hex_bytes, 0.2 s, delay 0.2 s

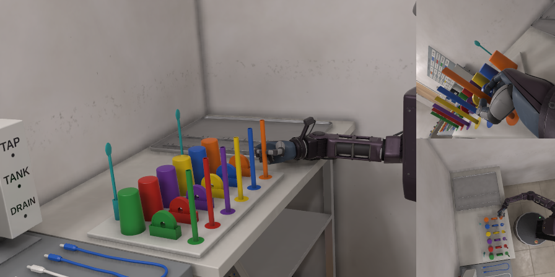R 100 472 1378, -48 -9 -87, -88 5 48, 3, tips 15 26 90, 16 45 92, 5 37 55, -8 35 48, -18 35 44. Base. Camera 555, -3 29 96, 100 9 0

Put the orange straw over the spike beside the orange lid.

80080080080E802801F638097E080F7FC830816800800800800800800800800800800800800
